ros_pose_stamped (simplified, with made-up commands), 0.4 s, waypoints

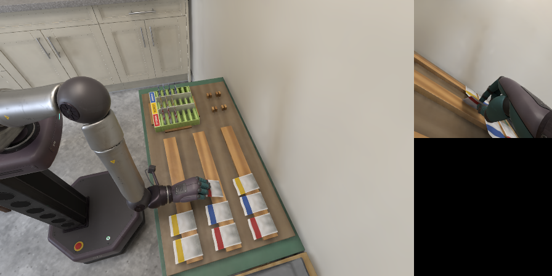R 616 -249 74, 69 -2 -73, 73 -2 69, 0, tips 16 40 123, 16 56 125, 7 44 68, -10 40 61, -21 40 54. Base. Camera 519 -515 808, 18 54 -82, 96 -26 3
pose: {position: {x: 0.6156, y: -0.2495, z: 0.0741}, orientation: {x: 0.668, y: 0.646, z: 0.256, w: 0.266}}
gripper: {position: 0.0000}
thumb: {thumb_x: 0.0157, thumb_y: 0.0403, thumb_z: 0.1229}
index: {index_x: 0.0163, index_y: 0.0563, index_z: 0.1245}
middle: {middle_x: 0.0066, middle_y: 0.0438, middle_z: 0.0683}
ring: {ring_x: -0.0101, ring_y: 0.0404, ring_z: 0.0606}
little: {little_x: -0.0209, little_y: 0.0399, little_z: 0.0543}
base: {forward: 0.0000, left: 0.0000, turn_left: 0.000}

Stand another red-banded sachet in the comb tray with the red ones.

pose: {position: {x: 0.6140, y: -0.2001, z: 0.1540}, orientation: {x: 0.695, y: 0.663, z: 0.191, w: 0.204}}
gripper: {position: 0.0002}
thumb: {thumb_x: 0.0164, thumb_y: 0.0463, thumb_z: 0.1212}
index: {index_x: 0.0175, index_y: 0.0480, index_z: 0.1216}
middle: {middle_x: 0.0066, middle_y: 0.0438, middle_z: 0.0644}
ring: {ring_x: -0.0101, ring_y: 0.0416, ring_z: 0.0567}
little: {little_x: -0.0210, little_y: 0.0409, little_z: 0.0518}
base: {forward: -0.0005, left: 0.0000, turn_left: 0.000}
